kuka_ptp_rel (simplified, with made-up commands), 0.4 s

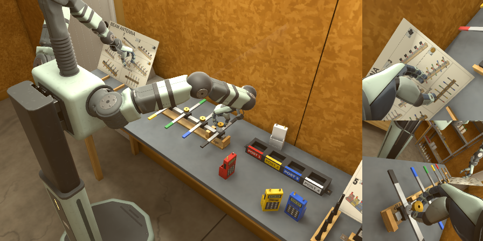R joints 111 35 -4 56 -57 -74 -90, 494 -357 115, 1 0 -100, -34 94 -1, 20, tips 12 21 104, 20 54 105, 5 53 105, -8 35 49. L joints 147 17 -4 118 2 8 -17, 514 278 167, -1 0 -100, -100 -1 1, 37, tips 13 -14 104, 20 -64 106, 5 -64 105, -9 -34 56. Torso joints 782. Base. Camera -380 -960 1031, 55 53 -65, 68 -73 -2

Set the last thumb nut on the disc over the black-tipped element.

R: PTP_REL {A1 -2.56, A2 0.54, A3 1.96, A4 -1.48, A5 0.56, A6 -0.01, A7 -0.80}
R: GRIP(4.7)
R: SET_thumb({thumb_x 0.9, thumb_y 3.0, thumb_z -0.8})
R: SET_index({index_x 0.5, index_y -1.5, index_z -0.3})
R: SET_middle({middle_x 0.1, middle_y -1.1, middle_z -1.2})
R: SET_ring({ring_x 0.0, ring_y 0.9, ring_z -0.5})
L: GRIP(36.3)
